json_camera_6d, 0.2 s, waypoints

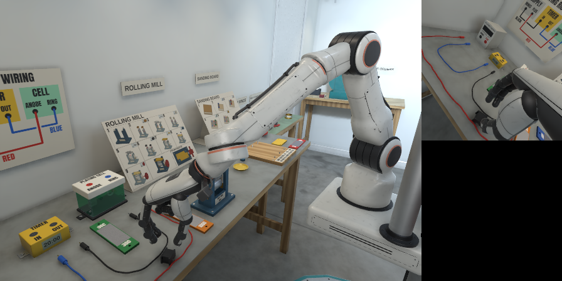R -113 244 645, -5 94 34, -97 -13 22, 39, tips 21 37 177, 34 96 178, 9 97 178, -14 57 94, -30 55 85. Base. Camera 527, 0 -94 -33
{"arm": {"position": [-0.113, 0.244, 0.645], "rotation": [-0.248, 0.320, -0.914, -0.967, -0.131, 0.216], "gripper": 0.039, "thumb": [0.021, 0.037, 0.177], "index": [0.034, 0.096, 0.178], "middle": [0.009, 0.097, 0.178], "ring": [-0.014, 0.057, 0.094], "little": [-0.030, 0.055, 0.085]}, "base": [0.000, 0.000, 0.000]}

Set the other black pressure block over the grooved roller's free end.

{"arm": {"position": [-0.114, 0.248, 0.647], "rotation": [-0.261, 0.321, -0.910, -0.964, -0.141, 0.227], "gripper": 0.039, "thumb": [0.021, 0.037, 0.176], "index": [0.034, 0.096, 0.178], "middle": [0.009, 0.097, 0.178], "ring": [-0.014, 0.057, 0.094], "little": [-0.030, 0.055, 0.085]}, "base": [0.000, 0.000, 0.000]}
